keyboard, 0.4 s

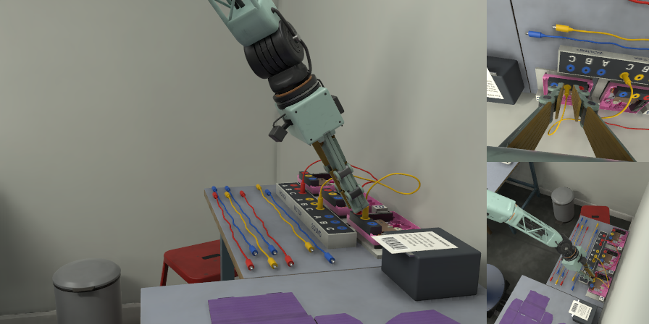R 222 292 989, 49 87 10, -19 0 98, 20. Base. Camera 385, 0 21 98, 100 0 0

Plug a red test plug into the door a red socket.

> a53 r24 w27 k1 e8 j12
